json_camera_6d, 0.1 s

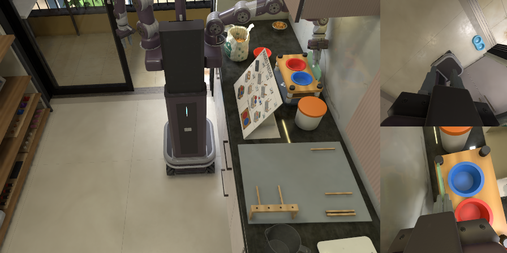R 701 -359 1672, 4 93 36, -100 4 0, 5. L -410 -539 1968, 4 64 77, 74 -53 40, 36. Base. Camera 1260, -4 -64 -77
{"right": {"position": [0.701, -0.359, 1.672], "rotation": [0.019, 0.359, -0.933, -0.999, 0.043, -0.003], "gripper": 0.005}, "left": {"position": [-0.410, -0.539, 1.968], "rotation": [-0.666, -0.559, 0.494, 0.745, -0.531, 0.404], "gripper": 0.036}, "base": [0.000, 0.000, 0.000]}

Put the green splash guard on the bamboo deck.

{"right": {"position": [0.701, -0.354, 1.674], "rotation": [0.018, 0.372, -0.928, -0.999, 0.046, -0.001], "gripper": 0.000}, "left": {"position": [-0.410, -0.538, 1.968], "rotation": [-0.666, -0.558, 0.495, 0.745, -0.531, 0.404], "gripper": 0.036}, "base": [0.000, 0.000, 0.000]}
